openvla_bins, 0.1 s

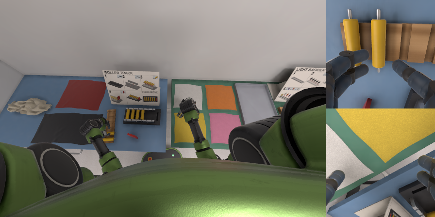R 151 11 912, -11 33 94, -55 77 -33, 99, tips 0 -59 145, 12 58 147, -12 57 146. L -410 164 905, 0 52 85, 0 -85 52, 31, tips 0 24 145, 12 -24 146, -12 -24 147. Base. Head -9 66. Camera 1764, 0 -41 -91

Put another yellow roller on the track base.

128 128 128 128 128 128 202 128 128 128 128 128 128 128 128 128 126 131 132 128 128 128 64 128 128 128 128 128 128 128 128 128 128 128 128 128 128
